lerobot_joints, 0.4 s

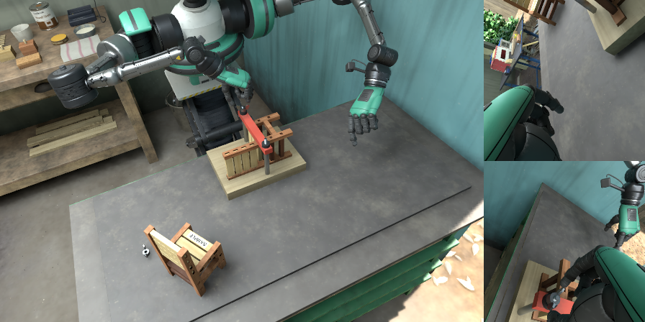R joints 106 48 -84 129 97 -58 7, 349 5 219, 2 1 -100, 25 97 1, 20, tips 15 22 124, 16 71 126, 6 43 74, -9 40 66, -22 39 59. L joints -53 120 47 88 134 -40 -78, 590 295 142, 36 10 -93, -27 96 0, 55, tips 15 0 125, 15 -94 126, 6 -44 74, -10 -41 66, -21 -39 59. Torso joints 249. Base. Camera 1121 -271 843, -64 21 -74, 40 91 -9
{"right_j1.pos": 105.6, "right_j2.pos": 48.1, "right_j3.pos": -84.4, "right_j4.pos": 128.9, "right_j5.pos": 96.8, "right_j6.pos": -58.4, "right_j7.pos": 7.1, "right_grip.pos": 21, "right_thumb_x.pos": 15.3, "right_thumb_y.pos": 21.8, "right_thumb_z.pos": 124.4, "right_index_x.pos": 15.6, "right_index_y.pos": 70.8, "right_index_z.pos": 125.7, "right_middle_x.pos": 6.0, "right_middle_y.pos": 43.4, "right_middle_z.pos": 74.2, "right_ring_x.pos": -9.5, "right_ring_y.pos": 40.3, "right_ring_z.pos": 65.9, "right_little_x.pos": -21.6, "right_little_y.pos": 38.9, "right_little_z.pos": 59.3, "left_j1.pos": -52.7, "left_j2.pos": 119.9, "left_j3.pos": 47.2, "left_j4.pos": 88.1, "left_j5.pos": 134.5, "left_j6.pos": -40.2, "left_j7.pos": -77.7, "left_grip.pos": 57, "left_thumb_x.pos": 14.8, "left_thumb_y.pos": 0.5, "left_thumb_z.pos": 124.6, "left_index_x.pos": 15.1, "left_index_y.pos": -94.3, "left_index_z.pos": 125.6, "left_middle_x.pos": 6.4, "left_middle_y.pos": -43.8, "left_middle_z.pos": 74.0, "left_ring_x.pos": -9.8, "left_ring_y.pos": -40.7, "left_ring_z.pos": 66.1, "left_little_x.pos": -21.0, "left_little_y.pos": -39.4, "left_little_z.pos": 59.3, "t1.pos": 249.5, "forward.pos": 0.0, "left.pos": 0.0, "turn_left.pos": 0.0}

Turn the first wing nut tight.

{"right_j1.pos": 97.8, "right_j2.pos": 41.6, "right_j3.pos": -79.2, "right_j4.pos": 115.9, "right_j5.pos": 115.0, "right_j6.pos": -67.7, "right_j7.pos": -34.3, "right_grip.pos": 12, "right_thumb_x.pos": 15.3, "right_thumb_y.pos": 29.6, "right_thumb_z.pos": 123.9, "right_index_x.pos": 15.7, "right_index_y.pos": 64.0, "right_index_z.pos": 125.2, "right_middle_x.pos": 5.7, "right_middle_y.pos": 43.5, "right_middle_z.pos": 73.4, "right_ring_x.pos": -9.5, "right_ring_y.pos": 40.4, "right_ring_z.pos": 65.5, "right_little_x.pos": -21.5, "right_little_y.pos": 38.9, "right_little_z.pos": 59.3, "left_j1.pos": -52.4, "left_j2.pos": 119.8, "left_j3.pos": 47.1, "left_j4.pos": 88.4, "left_j5.pos": 134.3, "left_j6.pos": -40.1, "left_j7.pos": -77.5, "left_grip.pos": 57, "left_thumb_x.pos": 14.8, "left_thumb_y.pos": 0.5, "left_thumb_z.pos": 124.5, "left_index_x.pos": 14.8, "left_index_y.pos": -93.8, "left_index_z.pos": 125.6, "left_middle_x.pos": 6.4, "left_middle_y.pos": -43.8, "left_middle_z.pos": 74.1, "left_ring_x.pos": -9.8, "left_ring_y.pos": -40.7, "left_ring_z.pos": 65.4, "left_little_x.pos": -20.7, "left_little_y.pos": -39.4, "left_little_z.pos": 59.4, "t1.pos": 249.4, "forward.pos": 0.0, "left.pos": -0.2, "turn_left.pos": 0.0}
